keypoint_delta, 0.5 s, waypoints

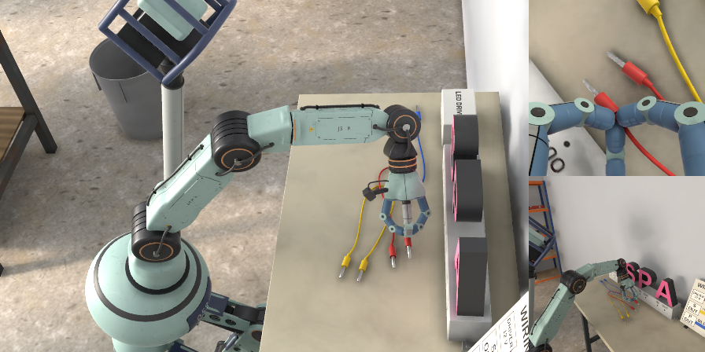R 131 1326 1014, -1 85 -53, 2 53 84, 4, tips 0 -11 130, 9 3 132, -9 3 132. Base. Camera 2227, -10 73 68, 99 14 0

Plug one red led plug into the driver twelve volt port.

R500497500500502504499498496t500505498i488495492m512495492
